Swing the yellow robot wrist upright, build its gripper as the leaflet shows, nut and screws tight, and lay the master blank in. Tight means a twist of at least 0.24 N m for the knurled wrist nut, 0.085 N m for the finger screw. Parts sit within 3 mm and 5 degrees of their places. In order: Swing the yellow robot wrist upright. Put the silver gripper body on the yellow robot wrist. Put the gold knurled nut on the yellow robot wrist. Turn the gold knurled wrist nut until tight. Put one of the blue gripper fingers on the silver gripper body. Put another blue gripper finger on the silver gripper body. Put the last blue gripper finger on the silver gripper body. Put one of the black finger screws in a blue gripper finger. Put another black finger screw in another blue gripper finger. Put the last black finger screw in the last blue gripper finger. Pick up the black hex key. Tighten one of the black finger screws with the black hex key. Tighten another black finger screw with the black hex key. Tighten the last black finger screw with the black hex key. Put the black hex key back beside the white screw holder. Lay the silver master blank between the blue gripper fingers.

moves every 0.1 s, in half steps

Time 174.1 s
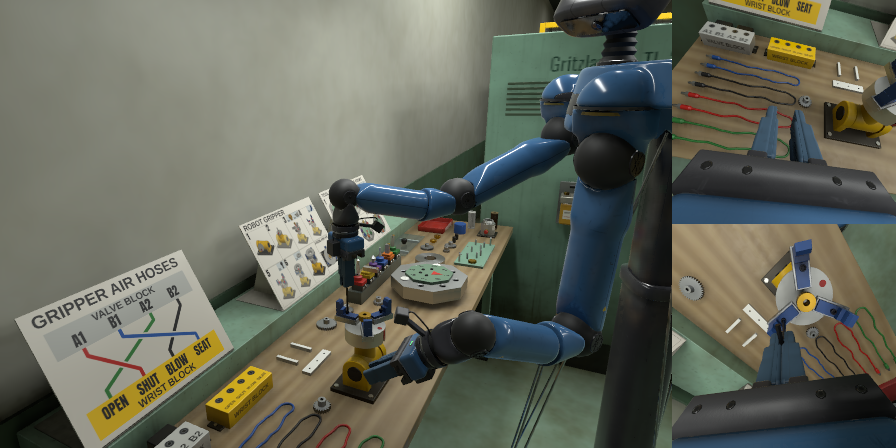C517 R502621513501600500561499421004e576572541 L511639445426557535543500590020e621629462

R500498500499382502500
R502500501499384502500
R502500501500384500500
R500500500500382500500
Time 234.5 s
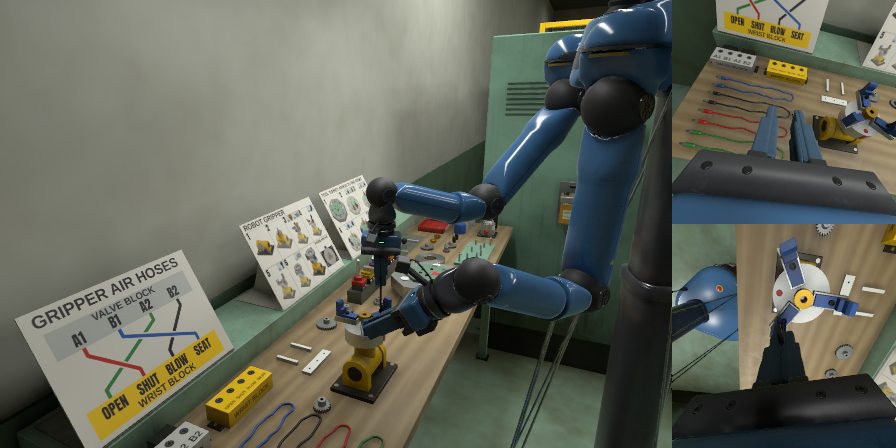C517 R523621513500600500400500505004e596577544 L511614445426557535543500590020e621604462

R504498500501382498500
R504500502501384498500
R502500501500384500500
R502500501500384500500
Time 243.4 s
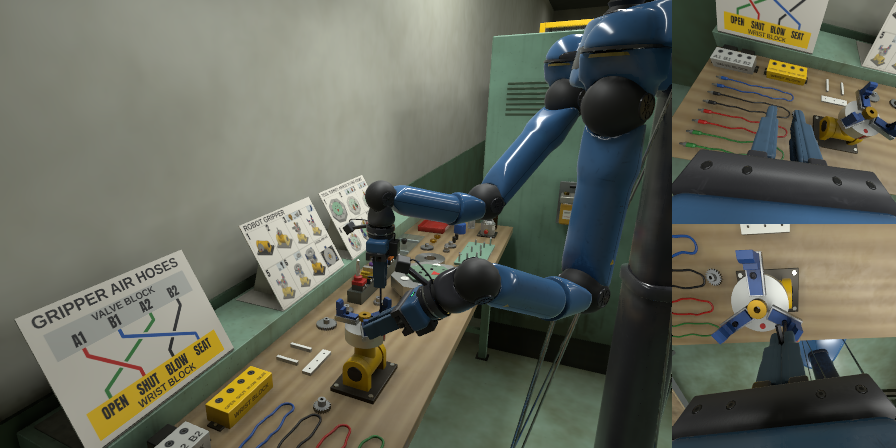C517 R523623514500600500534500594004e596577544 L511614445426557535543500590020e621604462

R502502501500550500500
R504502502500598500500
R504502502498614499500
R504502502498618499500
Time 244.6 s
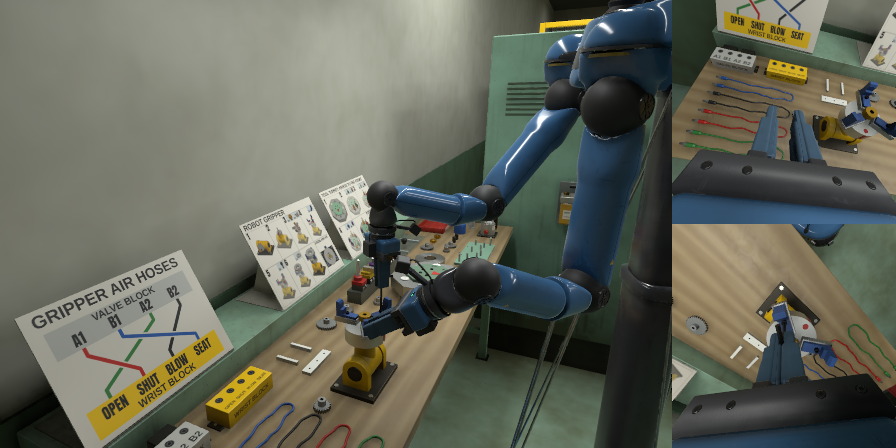C517 R524623514500600500532500405004e597578545 L511614445426557535543500590020e621604462

R502502496500616500500
R501502498498616499500
R499502497498618499500
R499502497498618499500
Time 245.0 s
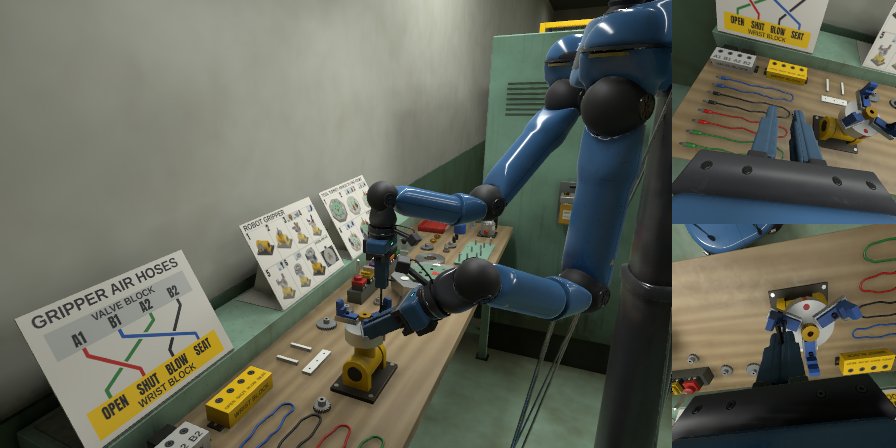C517 R524623514500600500446500416004e596578544 L511614445426557535543500590020e621604462

R499502497498616499500
R498502499498616499500
R498502499500618500500
R498502499500618500500
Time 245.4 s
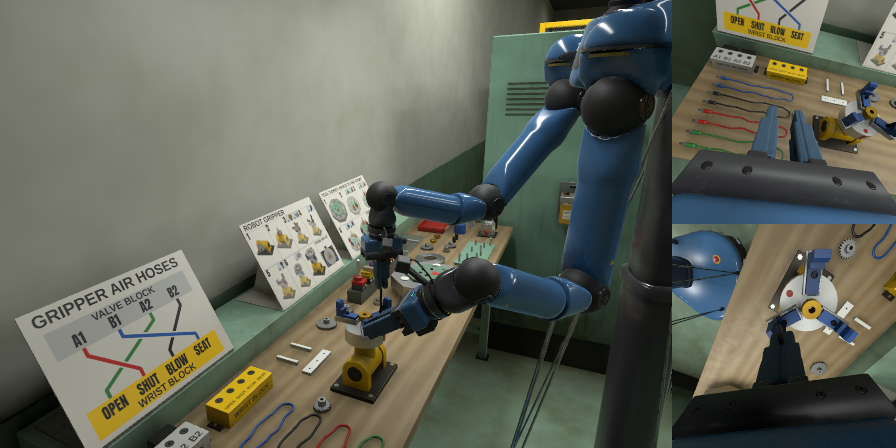C517 R523623513500600500401500488004e596577544 L511614445426557535543500590020e621604462

R498502499500616500500
R497502501498616499500
R499502502498618499500
R499502502500610500500
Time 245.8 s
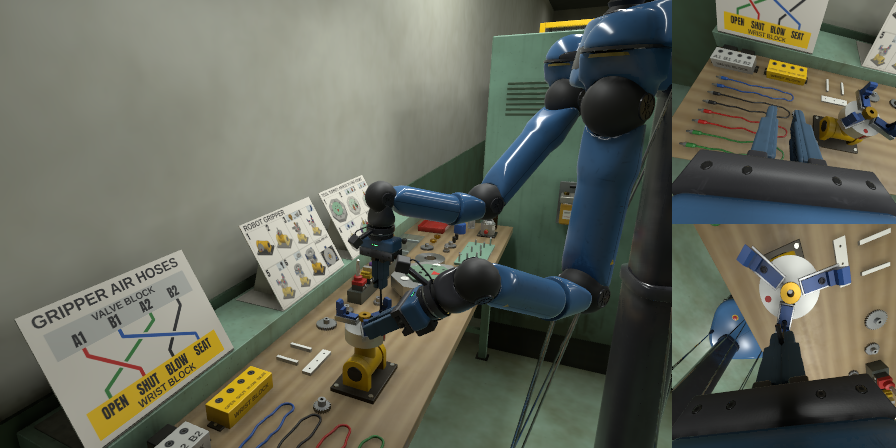C517 R523623514500600499428500569004e596577544 L511614445426557535543500590020e621604462

R500502500500568500500
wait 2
R500502500500500500500
hold
R500500500
R500494500
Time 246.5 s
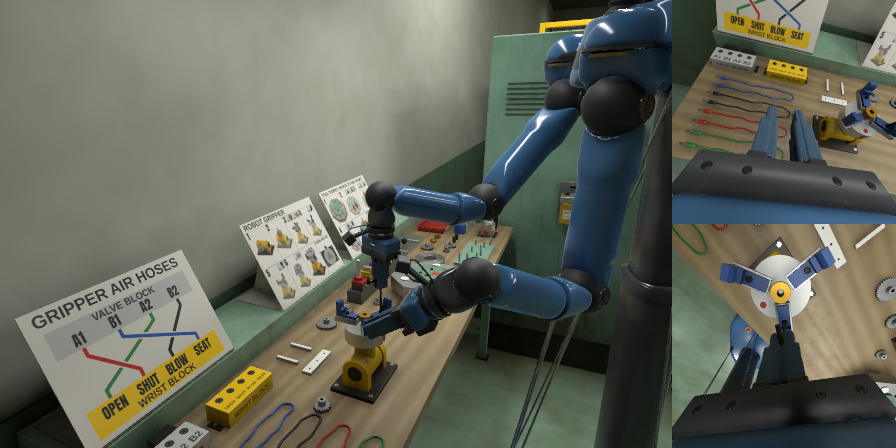C517 R523623514500600500443500582004e596577544 L511614445426557535543500590020e621604462

R500486500500490500500
R501486498500450500500
R503494499500408500500
R504500500500388500500
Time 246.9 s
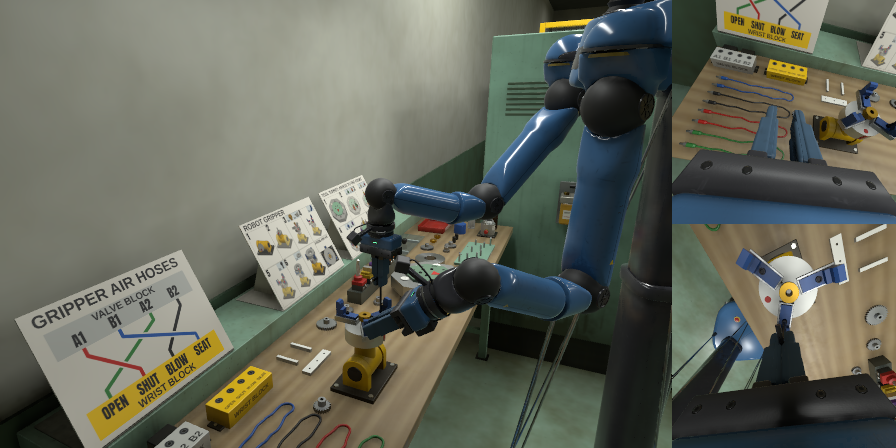C517 R523621513500600500417500556004e596577544 L511614445426557535543500590020e621604462

R503500499500384500500
R503500499500382500500
R502498501500382500500
R502500501500384500500
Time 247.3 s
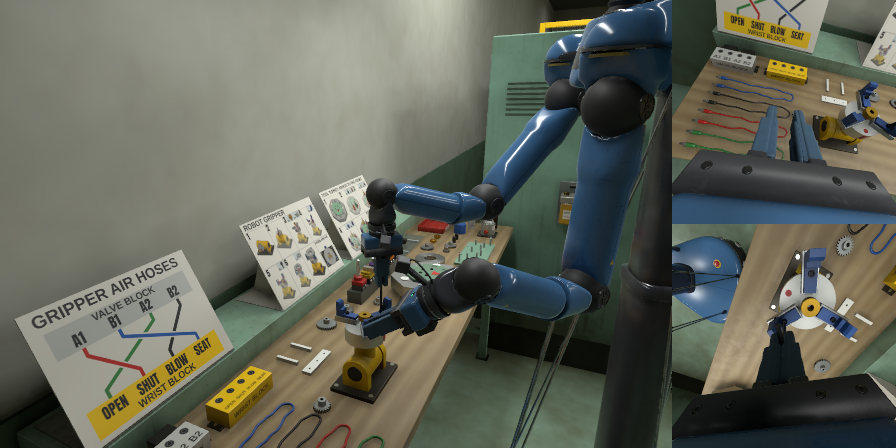C517 R524622513500600500404500471004e596577544 L511614445426557535543500590020e621604462

R502500501500384500500
R504498502500382500500
R503498504500382500500
R501500503500384500500
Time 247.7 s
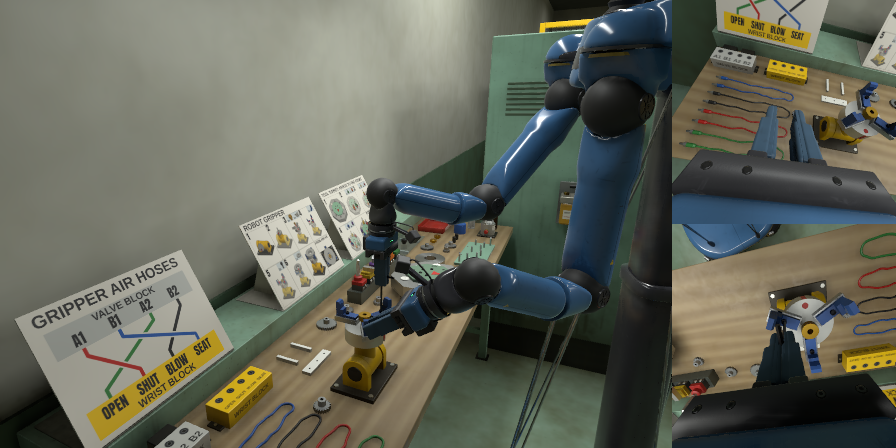C517 R524621514500600500462500408004e596578544 L511614445426557535543500590020e621604462

R501500503502384501500
R499498502502384501500
R499498502500384500500
R499498502500382500500
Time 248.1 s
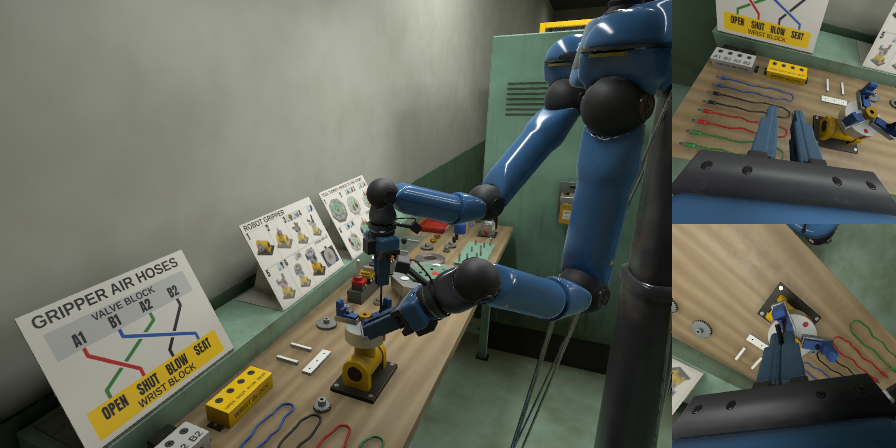C517 R524621514500600500547500412004e596578544 L511614445426557535543500590020e621604462

R499500502500382500500
R499500502500384500500
R499498502500384500500
R497498501500382500500
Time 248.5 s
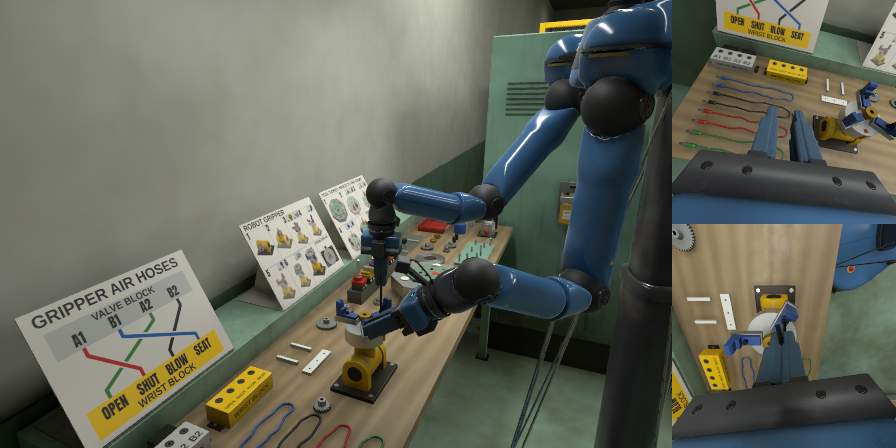C517 R524621515500600500598500481004e596578545 L511614445426557535543500590020e621604462

R498500499500382500500
R498500499500384500500
R499500497499384502500
R499500497499384502500
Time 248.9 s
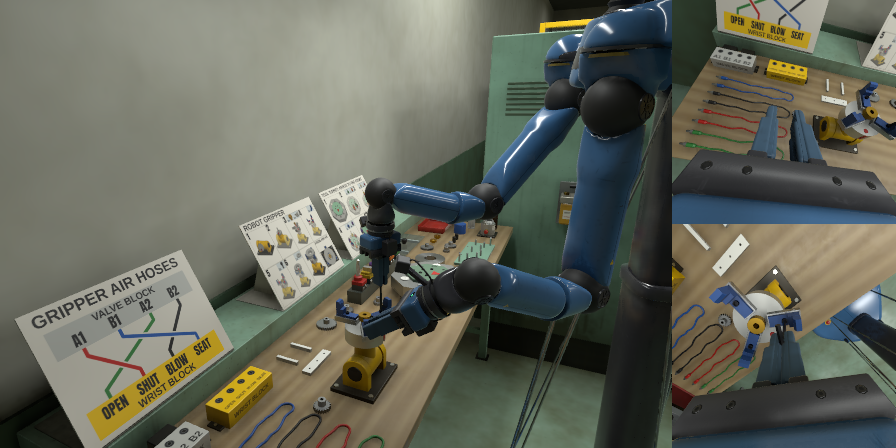C517 R523621514500600500577500564004e596577545 L511614445426557535543500590020e621604462

R500500500502390501500
R500502500502432501500
R500506500500476500500
R500508500
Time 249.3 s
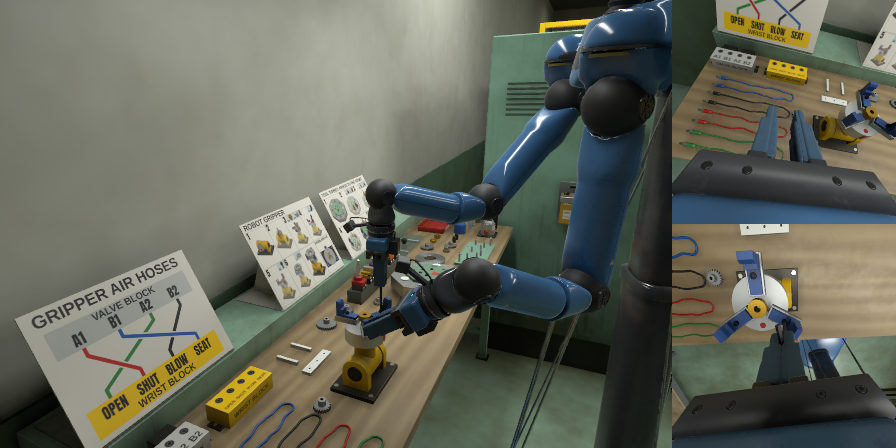C517 R523622514500600500534500594004e596577544 L511614445426557535543500590020e621604462

R500510500
hold
hold
R502502501500550500500
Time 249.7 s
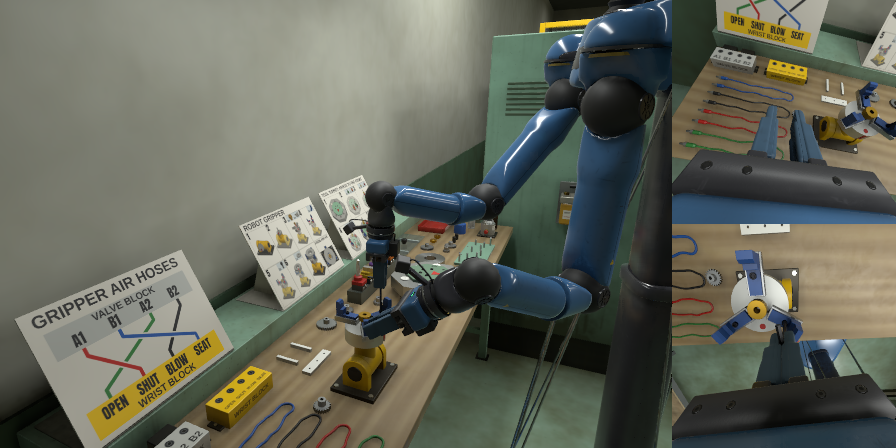C517 R523623514499600500534500594004e596577544 L511614445426557535543500590020e621604462

R502502501498598499500
R504502502498616499500
R504502502498616499500
R504502500499616497500
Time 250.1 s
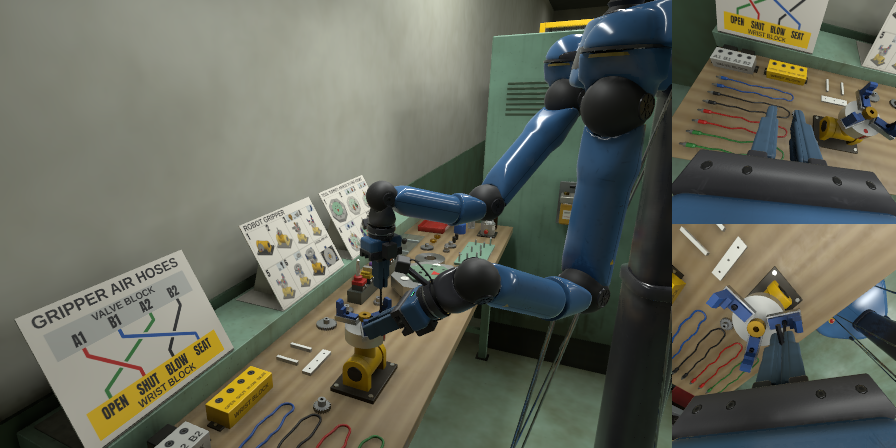C517 R523623515499600500591501541004e596578545 L511614445426557535543500590020e621604462

R503502499499618497500
R503502499501618498500
R503502499500618500500
R503502499500618500500
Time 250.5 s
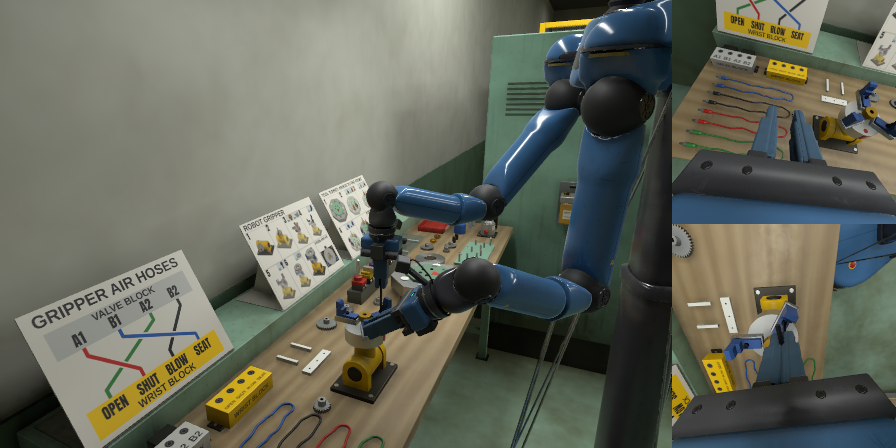C517 R524623514500600500589500455004e596578545 L511614445426557535543500590020e621604462

R503502499498618499500
R501502498498616499500
R501502498498616499500
R502502496500618500500
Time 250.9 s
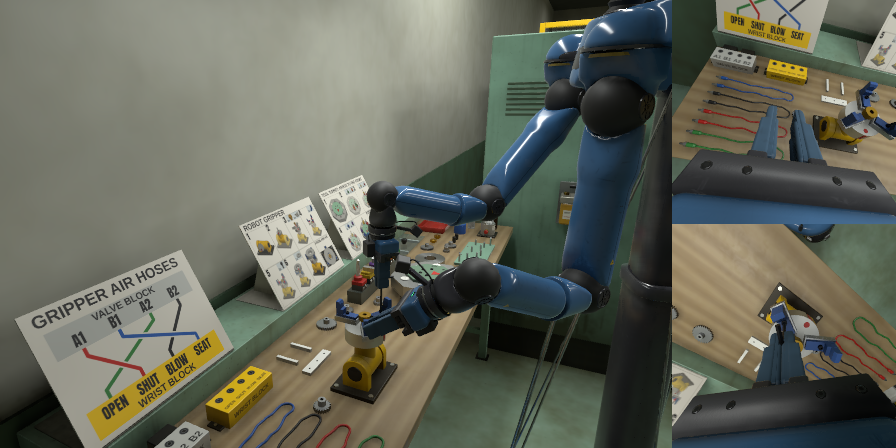C517 R524623514500600500521500402004e597578545 L511614445426557535543500590020e621604462

R501502498500618500500
R499502497498616499500
R499502497498616499500
R499502497500616500500
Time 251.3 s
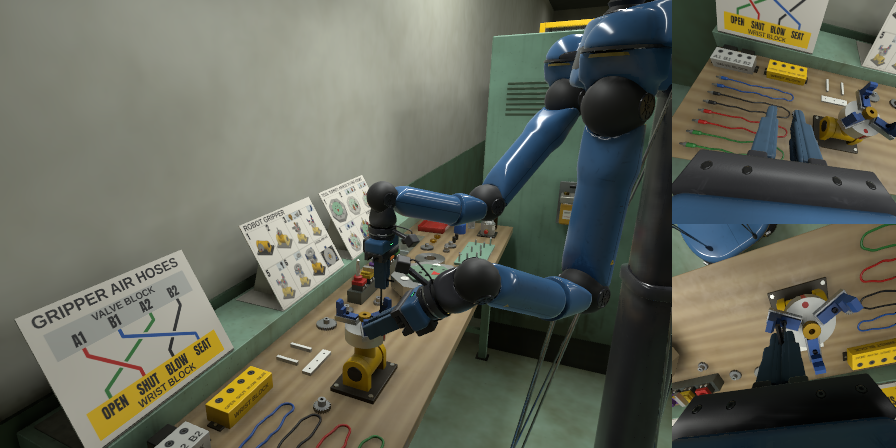C517 R524623514500600500437500422004e596578544 L511614445426557535543500590020e621604462

R498502499500616500500
R498502499498616499500
R498502499498618499500
R498502499500618500500
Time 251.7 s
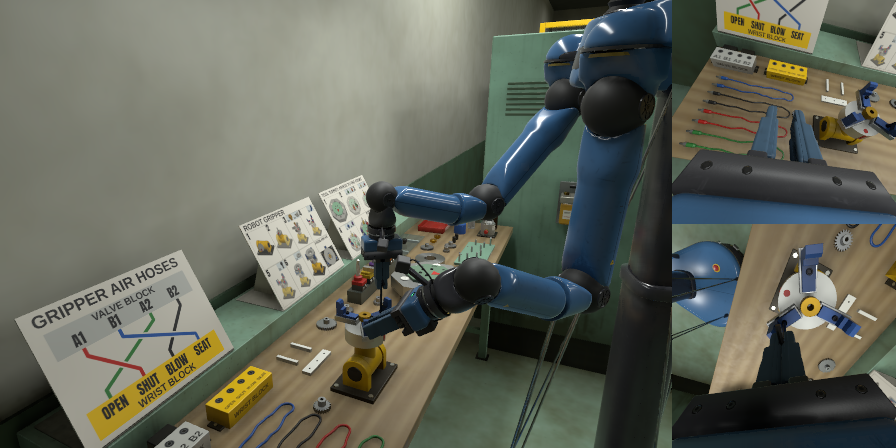C517 R523623513500600500400500499004e596577544 L511614445426557535543500590020e621604462

R497502501500616500500
R499502502500616500500
R499502502500610500500
R499502502500568500500
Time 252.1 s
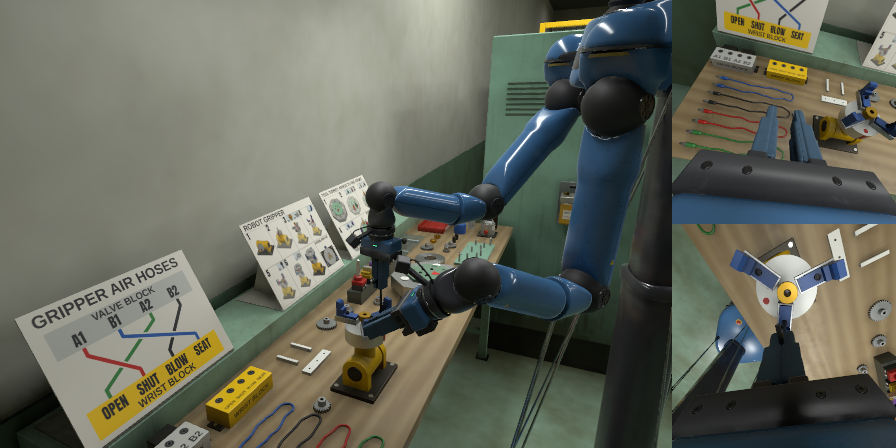C517 R523624513500600500434500576004e596577544 L511614445426557535543500590020e621604462

R500502500500524500500
hold
hold
R500494500
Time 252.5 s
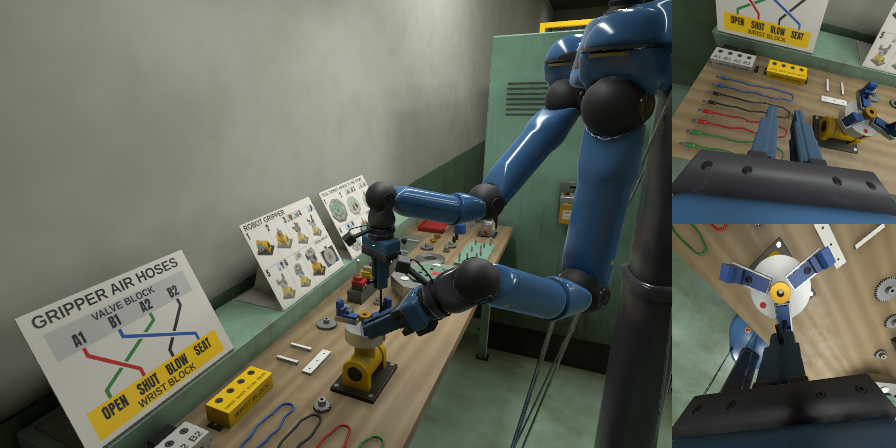C517 R523624513500600500443500582004e596577544 L511614445426557535543500590020e621604462

R500488500500490500500
R500486500500450500500
R503492499500406500500
R504498500500388500500
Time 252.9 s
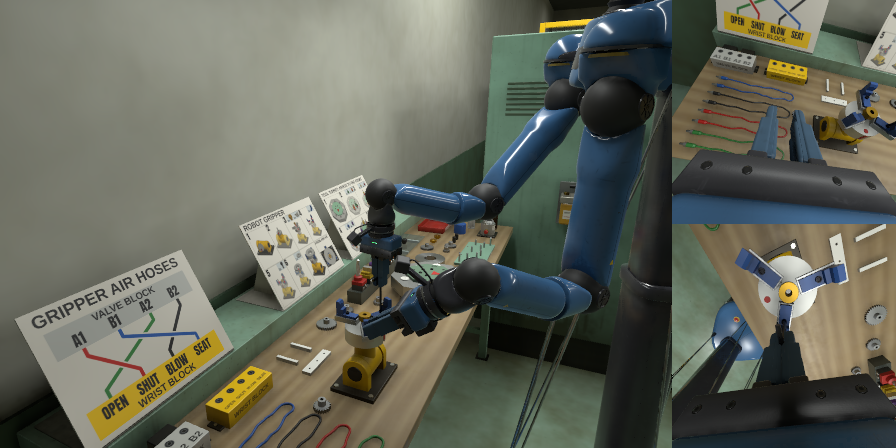C517 R523622513500600500417500556004e596577544 L511614445426557535543500590020e621604462

R503500499500384500500
R503500499500382500500
R502500501500384500500
R502500501500384500500
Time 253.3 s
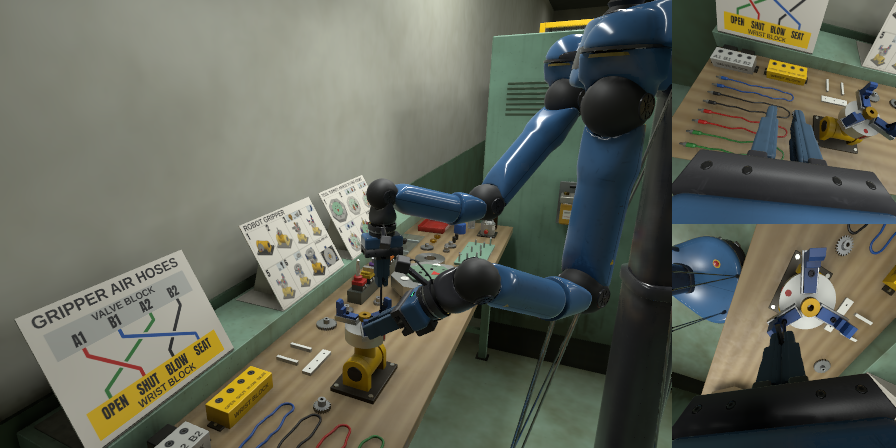C517 R524622513500600500404500472004e596578544 L511614445426557535543500590020e621604462

R502498501500382500500
R504498502500382500500
R503500504502384501500
R501500503502384501500
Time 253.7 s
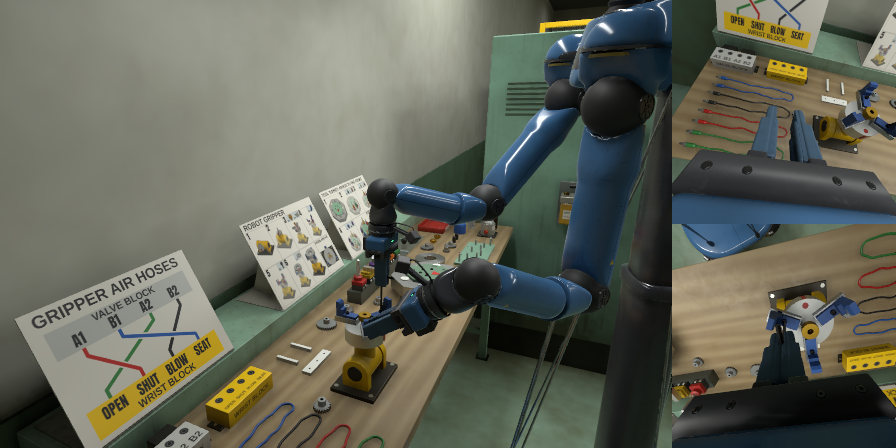C517 R524622514500600500462500408004e596578545 L511614445426557535543500590020e621604462

R500498500500384500500
R499498502500384500500
R501500503500382500500
R501500503502382501500
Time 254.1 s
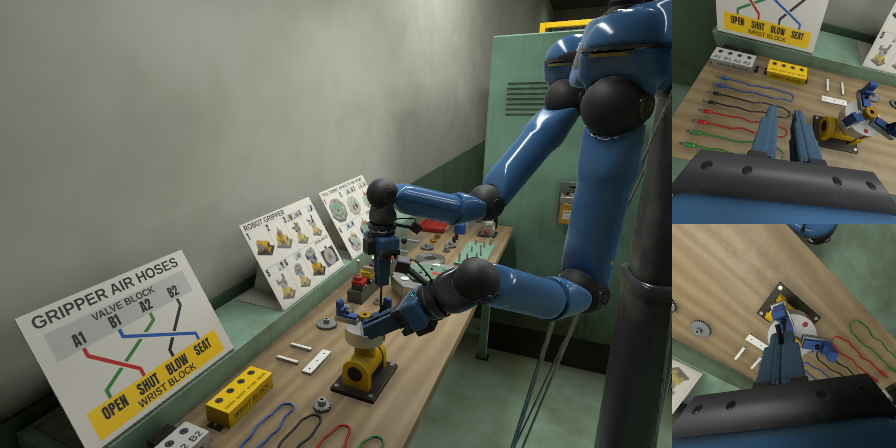C517 R524622514500600500547500412004e596578545 L511614445426557535543500590020e621604462

R499500502502384501500
R497500501500384500500
R497498501500382500500
R497498501500382500500
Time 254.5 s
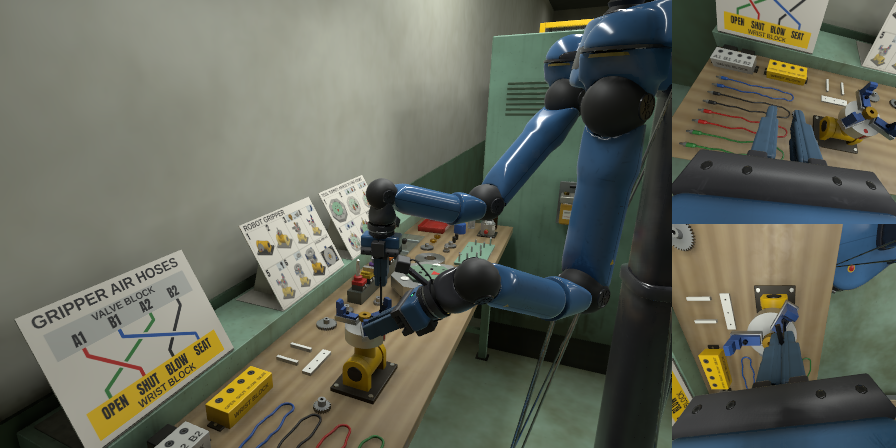C517 R523622514500600500598500481004e596578545 L511614445426557535543500590020e621604462

R498500499502384501500
R498500499502384501500
R500500500500382500500
R500498500500384500500
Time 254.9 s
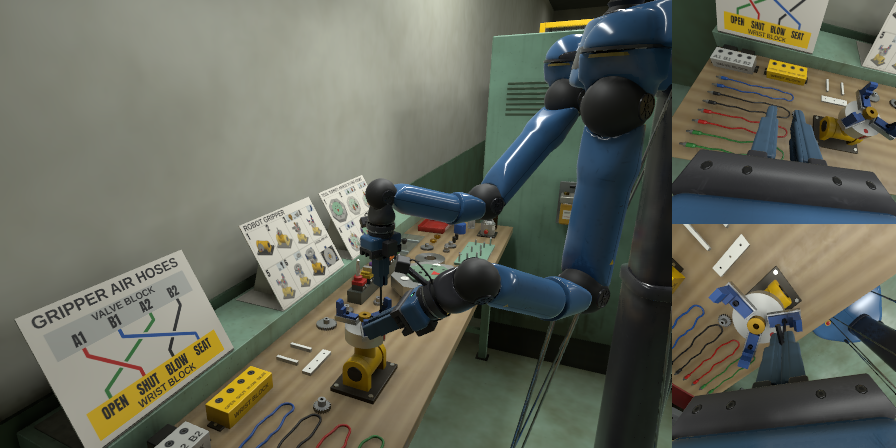C517 R523622514500600500577500564004e596577545 L511614445426557535543500590020e621604462

R499500497500392500500
R499502497500432500500
R500506500500476500500
R502508501
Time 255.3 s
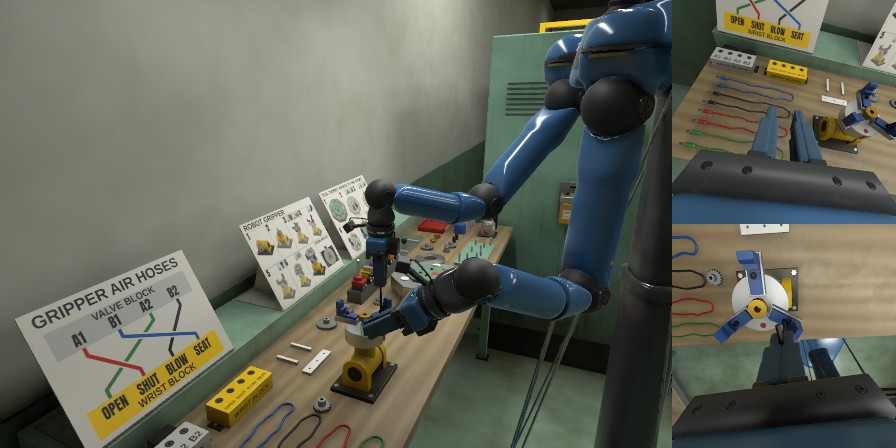C517 R523622514500600500534500594004e596577544 L511614445426557535543500590020e621604462

R502510501
hold
hold
R502502501500548500500
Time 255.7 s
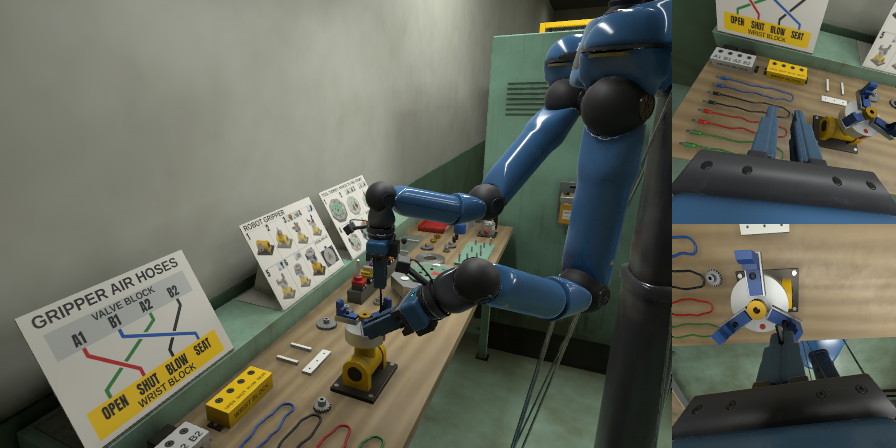C517 R523624514499600500535500594004e596577545 L511614445426557535543500590020e621604462

R502502501498596499500
R502502501498612499500
R502502501498614499500
R502502501500616500500
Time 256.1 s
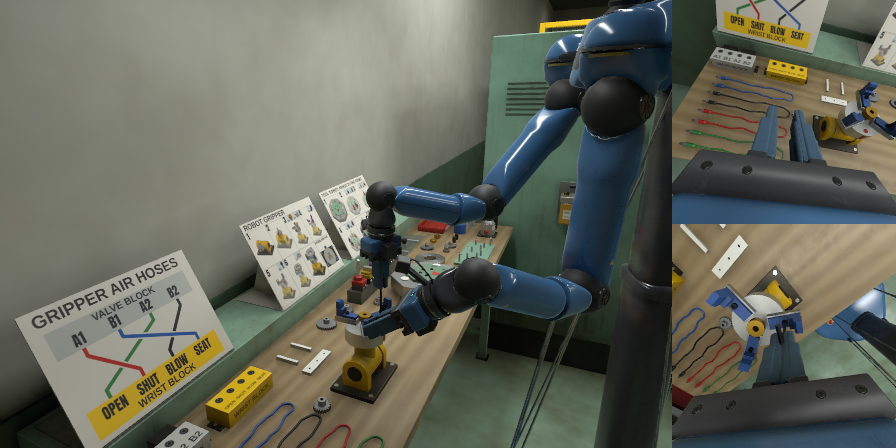C517 R523624514499600500590501543004e596578545 L511614445426557535543500590020e621604462

R503502499501616498500
R503502499498614499500
R503502499498614499500
R503502499498616499500
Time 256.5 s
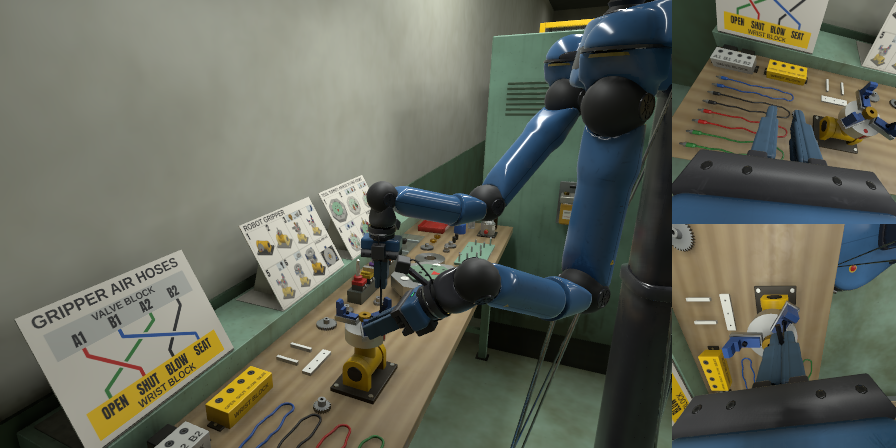C517 R524624514500600500592500460004e596578545 L511614445426557535543500590020e621604462

R503504499498616499500
R504504497500614500500
R502504496500616500500
R501504498498616499500
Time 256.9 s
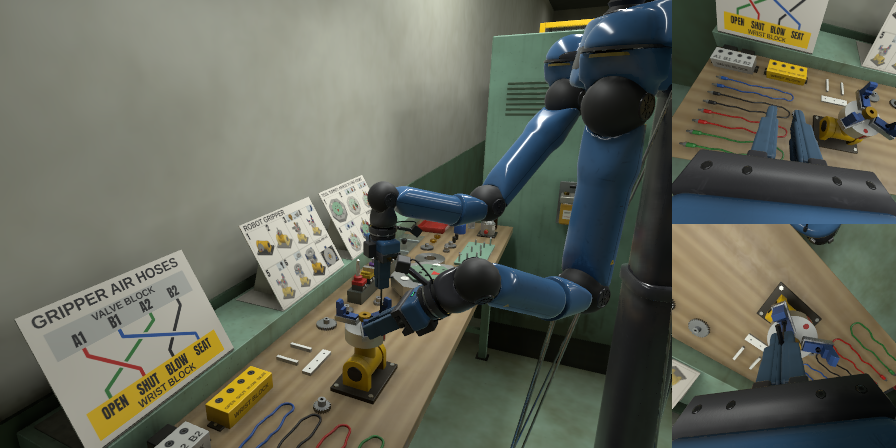C517 R524624514499600500529501404004e597578545 L511614445426557535543500590020e621604462

R501504498498614499500
R501504498498614499500
R499504497498616499500
R499504497498616499500
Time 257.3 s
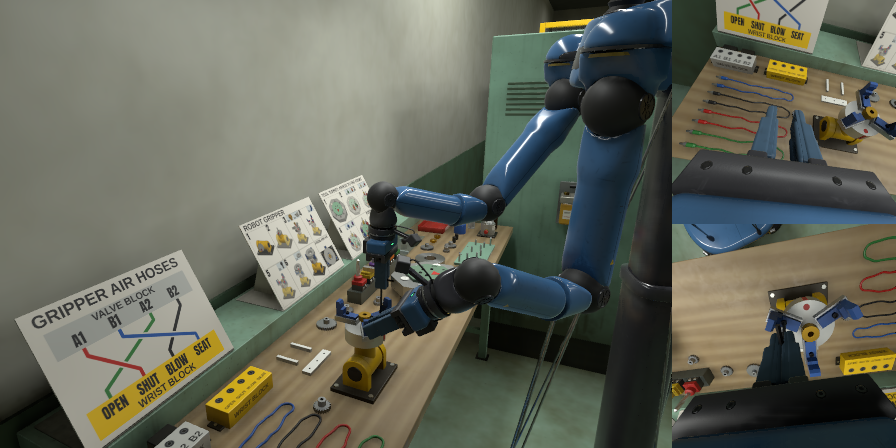C517 R524624514500600500446500416004e597578544 L511614445426557535543500590020e621604462

R499504497500616500500
R498504499500616500500
R498504499498606499500
R500504500498566499500
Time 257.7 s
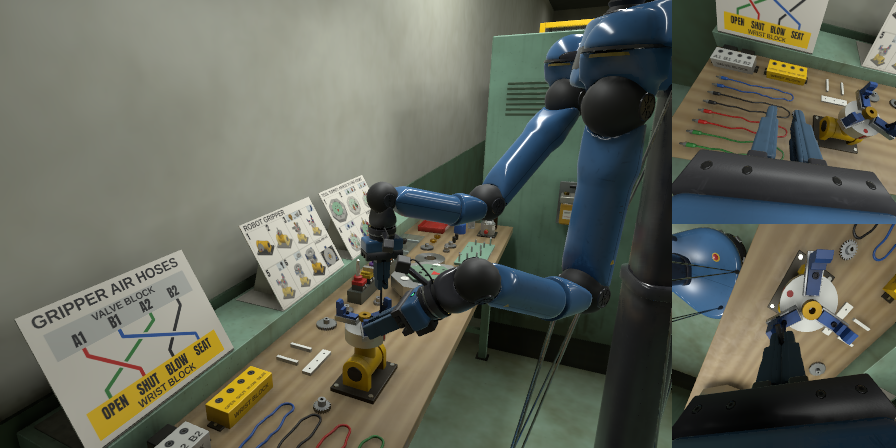C517 R523624513500600500401500484004e596578544 L511614445426557535543500590020e621604462

R500504500500524500500
hold
hold
R500504500498528499500
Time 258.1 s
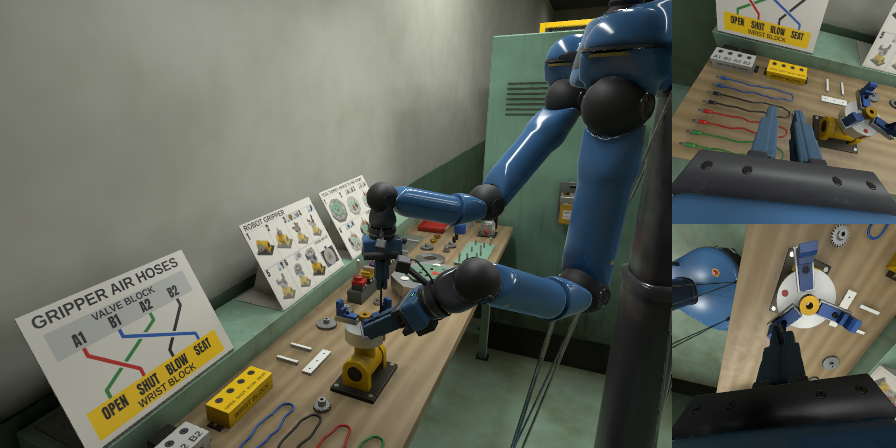C517 R523624513499600500400499494004e596578544 L511614445426557535543500590020e621604462

R500504500498550499500
R500504500500538500500
hold
hold
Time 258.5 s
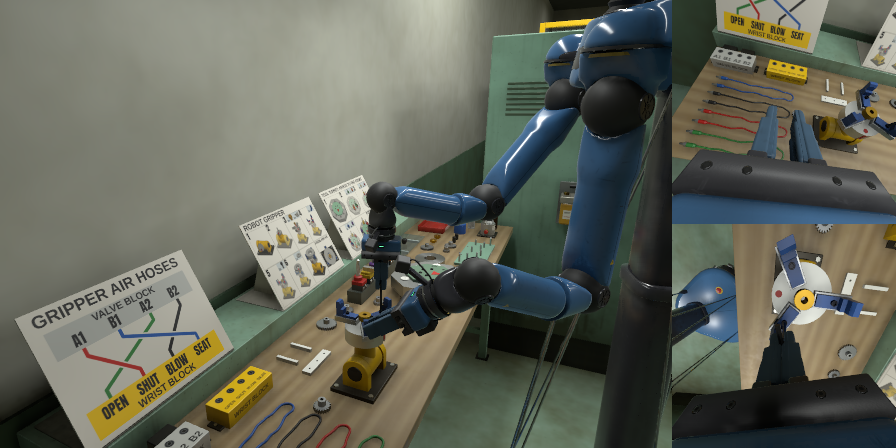C517 R523624513499600500402499518004e596578544 L511614445426557535543500590020e621604462

hold
R500504500500528500500
R500504500498552499500
R500504500499538497500
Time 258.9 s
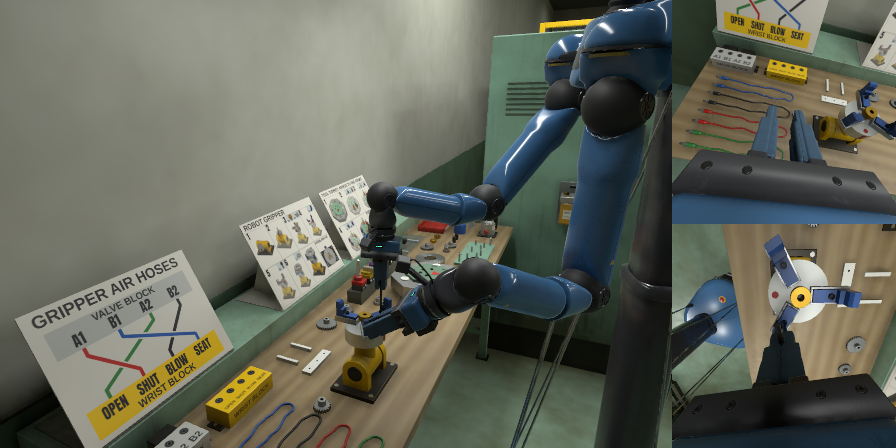C517 R523624513499600500407499536005e596578544 L511614445426557535543500590020e621604462

R500504500501514498500
hold
hold
R500502500500484500500 L519452507486518520500
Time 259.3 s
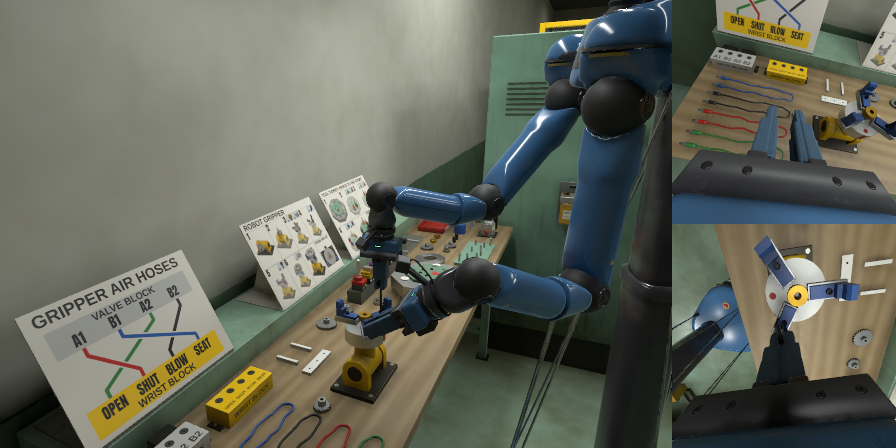C517 R523624513499600500409500541005e596577544 L511614445426557535543500590020e621604462

R500500500500470500500 L540404518473538540506
R502490501500478500500 L553396536467548548500
R500476496496494500500 L558412559465554552500
R496460473477506497500 L549442588466560553500
